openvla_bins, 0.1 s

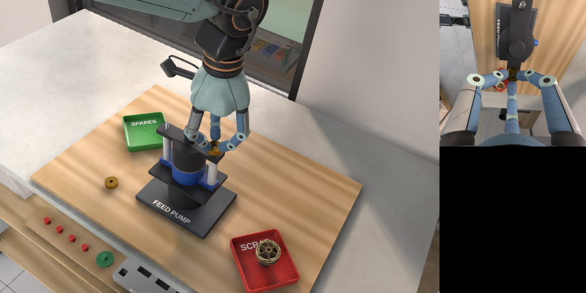R -8 -10 681, -8 70 71, 82 -36 44, 16, tips 0 -17 146, 12 9 146, -14 6 146. Camera 689, 9 -70 -71

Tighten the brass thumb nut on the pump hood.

128 128 128 124 160 160 58 128 128 128 129 128 128 128 129 128
